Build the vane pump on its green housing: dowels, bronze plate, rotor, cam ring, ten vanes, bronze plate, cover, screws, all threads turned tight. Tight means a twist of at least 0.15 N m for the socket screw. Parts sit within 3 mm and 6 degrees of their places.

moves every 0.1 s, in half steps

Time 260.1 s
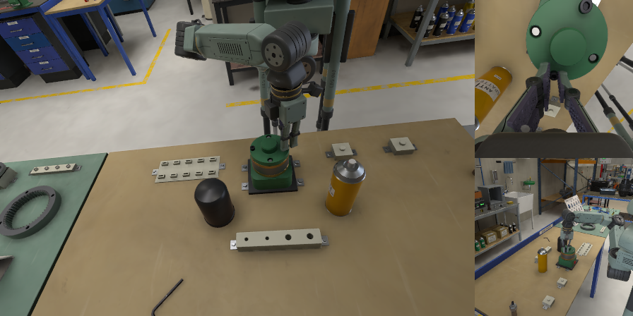C549 R515616356501600500471500596011e456573423

R496502502501562502506e497506499
R496502502501536502500
R496502500501496502500
R500500500500456500500
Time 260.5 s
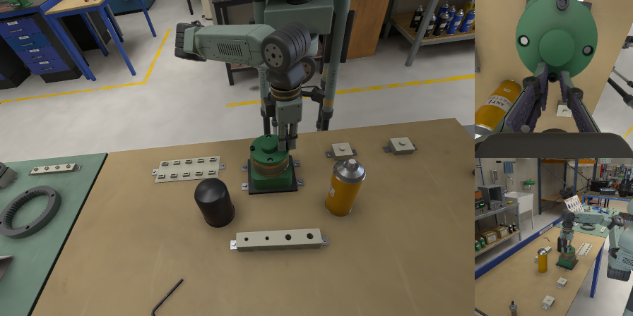C549 R514616356500600500485500599017e456574423

R500500500500422500500
R500500500500404500500
R499500498500396500500e493526484
R499500498500394500500e498508495
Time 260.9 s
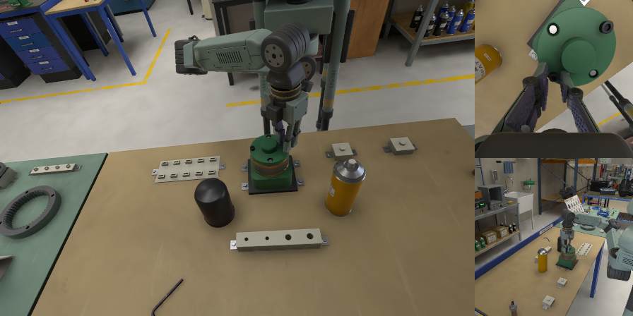C549 R514616356501600500426500568017e454583418

R500500500498396501500e500500500
R500500500500394500500e500500500
R497500499500392500500e501502497
R497500499500394500500e500500500
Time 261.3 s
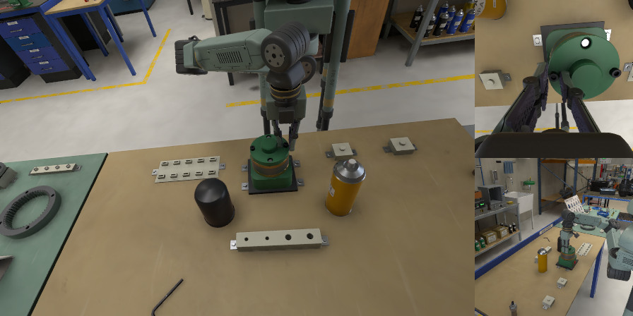C549 R514616356501600500400501499017e454583418

R499500498498402501500e499508494
R499500498498416501491
R499502498500440500500
R499502498500464500500
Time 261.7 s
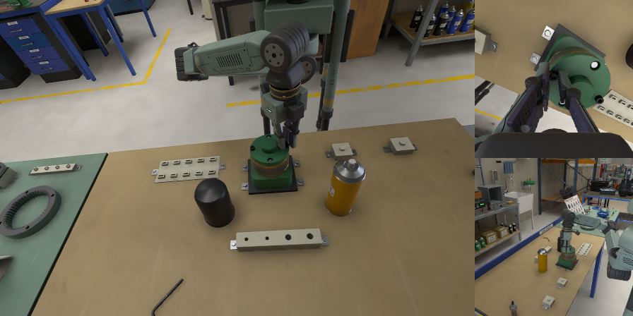C549 R514616356501600500414501448012e453587415

R501502497500506500500
R500502500500546500500
R500502500500580500497e508456527
R501502502500600500497
